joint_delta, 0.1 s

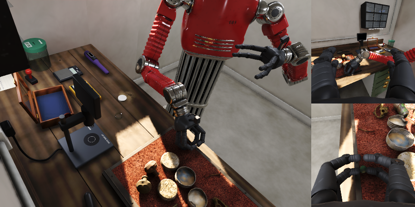R joints 29 16 -23 93 -143 66 -103, 638 -93 15, 58 46 -67, 62 -78 0, 2, tips 18 -11 128, 18 7 127, -18 15 130, -18 -15 130. L joints 27 40 -18 135 -95 47 -107, 423 49 314, 34 -94 -7, -94 -34 -2, 126, tips 18 74 147, 18 -74 147, -18 -74 147, -18 74 147. Torso joints 498. Camera 1103 -319 706, -71 6 -71, -5 99 13

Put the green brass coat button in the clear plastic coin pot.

R503501500503501504502499t500500500i500499499m500492495r500508496
